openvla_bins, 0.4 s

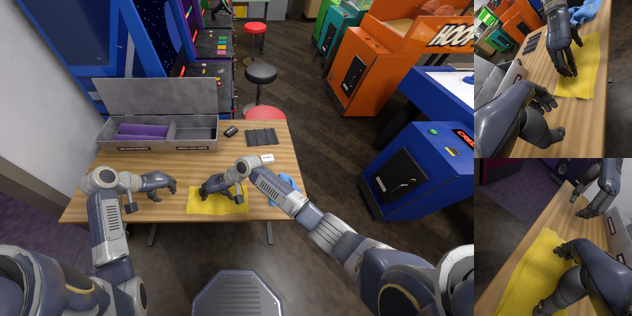R -80 163 740, -1 62 78, -100 -2 0, 96, tips 16 -12 123, 21 105 125, 4 106 125, -13 107 121, -27 101 104. L -270 140 685, 0 61 79, -76 52 -40, 37, tips 15 -21 124, 21 -73 126, 4 -73 125, -13 -73 121, -28 -75 109. Base. Head 0 52. Camera 710, 0 -61 -79

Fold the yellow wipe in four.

128 130 130 128 128 128 255 128 128 128 128 128 128 128 128 128 128 128 128 128 128 128 127 128 128 128 128 128 97 128 128 128 128 128 128 128 128 128 128 128 128 128 128 128 128 128 128 128 128
